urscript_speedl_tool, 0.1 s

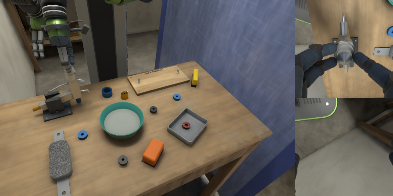R -424 457 755, 0 98 -18, 3 -18 -98, 126, tips 0 -75 146, 12 74 147, -12 74 147. L -239 372 523, 0 100 1, 28 1 -96, 22, tips 0 22 145, 12 -18 146, -12 -17 146. Camera 563, 4 70 71, 100 -6 0

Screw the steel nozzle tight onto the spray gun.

speedl(in_tool([0.000, 0.000, 0.000, 0.00, 0.00, 0.00]), a=5) # right
rq_move(0) # right
set_thumb([0.000, 0.000, 0.000]) # right
set_index([0.000, 0.000, 0.000]) # right
set_middle([0.000, 0.000, 0.000]) # right
speedl(in_tool([0.000, 0.000, 0.000, -0.02, -0.04, -1.98]), a=5) # left
rq_move(221) # left
set_thumb([0.000, -0.016, 0.005]) # left
set_index([0.000, 0.018, 0.006]) # left
set_middle([0.000, 0.016, 0.011]) # left
